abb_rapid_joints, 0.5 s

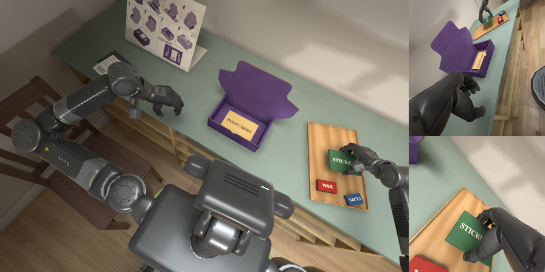R joints 103 74 -90 96 87 -55 6, 557 -392 865, 0 0 -100, 96 29 0, 83, tips 16 -3 125, 21 95 126, 4 95 125, -12 94 121, -27 92 108. L joints 104 91 -69 127 113 -74 -10, 361 299 964, 0 0 -100, -65 76 0, 39, tips 15 -20 124, 21 -74 126, 4 -73 125, -12 -74 121, -27 -77 109. Torso joints 172. Base. Camera 77 39 1602, 38 15 -91, 46 -89 5
T_ROB_R: MoveAbsJ [102.8,73.6,-89.8,95.6,87.2,-55.4,6.0], vmax, fine, tool0;
T_ROB_R: g_MoveTo 82.9;
T_ROB_R: Set_thumb [16.3,-2.9,124.5];
T_ROB_R: Set_index [21.1,95.0,125.7];
T_ROB_R: Set_middle [4.2,95.0,125.0];
T_ROB_R: Set_ring [-12.5,94.5,121.3];
T_ROB_R: Set_little [-27.5,92.3,108.1];
T_ROB_L: MoveAbsJ [104.4,91.3,-68.6,127.4,112.6,-73.5,-10.3], vmax, fine, tool0;
T_ROB_L: g_MoveTo 38.6;
T_ROB_L: Set_thumb [15.0,-19.9,124.3];
T_ROB_L: Set_index [20.8,-73.5,125.6];
T_ROB_L: Set_middle [4.1,-73.5,125.3];
T_ROB_L: Set_ring [-12.3,-74.0,121.5];
T_ROB_L: Set_little [-27.2,-76.6,108.9];
Set_torso [172.4];
Set_base [0.0,0.0,0.0];

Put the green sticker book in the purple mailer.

T_ROB_R: MoveAbsJ [106.8,72.7,-86.5,94.4,89.3,-62.5,5.4], vmax, fine, tool0;
T_ROB_R: g_MoveTo 68.4;
T_ROB_R: Set_thumb [14.3,18.1,125.5];
T_ROB_R: Set_index [21.0,85.3,126.7];
T_ROB_R: Set_middle [4.3,88.4,125.1];
T_ROB_R: Set_ring [-12.5,89.5,122.3];
T_ROB_R: Set_little [-27.5,93.0,107.4];
T_ROB_L: MoveAbsJ [104.3,91.3,-68.6,127.4,112.6,-73.4,-10.3], vmax, fine, tool0;
T_ROB_L: Set_thumb [15.1,-20.4,124.3];
T_ROB_L: Set_index [20.8,-73.5,125.3];
T_ROB_L: Set_middle [4.1,-73.5,125.0];
T_ROB_L: Set_ring [-12.3,-73.9,121.5];
T_ROB_L: Set_little [-27.3,-76.3,108.7];
